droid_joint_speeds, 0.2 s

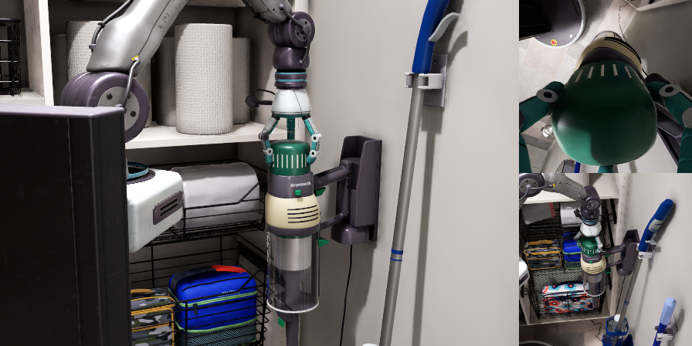R joints 39 27 105 47 10, 340 -226 463, 2 -1 -100, 66 -75 2, 72, tips 0 -45 123, 38 22 123, -34 20 123. Torso joints 929. Camera -744 -443 658, 95 24 -20, 25 -97 1

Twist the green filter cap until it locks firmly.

[0.00, 0.00, 0.00, 0.00, 0.00, 0.15, 0.000, -0.154, -0.016, 0.152, 0.089, -0.006, -0.150, 0.090, -0.007, 0.000]
